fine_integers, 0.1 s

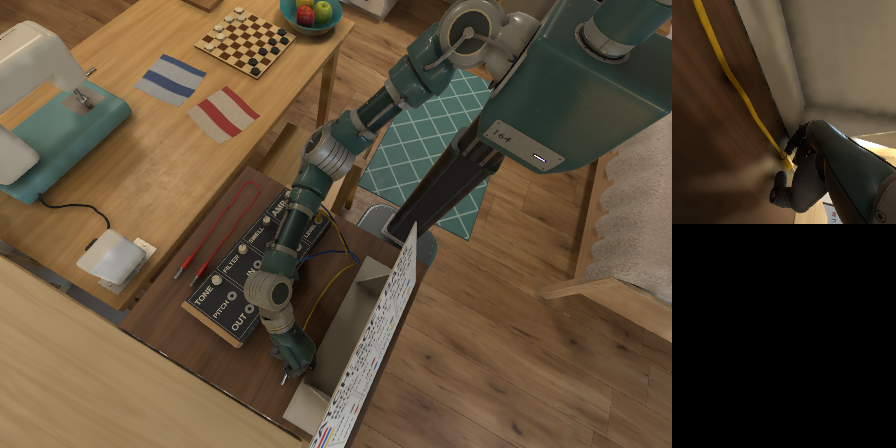R 642 -111 0, 58 6 -81, -10 99 0, 14, tips 17 25 106, 18 65 107, 7 43 74, -10 40 66, -21 39 59. Base. Camera 616 -125 796, -38 -10 -92, -55 83 13
64151,-11108,-33,-1264,25124,465,1421,1658,2481,10610,1763,6462,10695,667,4342,7383,-969,4004,6591,-2132,3911,5918,0,0,0

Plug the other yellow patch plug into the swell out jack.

64068,-10878,-310,-1333,25158,420,886,1758,2881,10610,1763,6062,10795,667,4377,7346,-972,3976,6531,-2112,3921,5920,-5,-13,-3
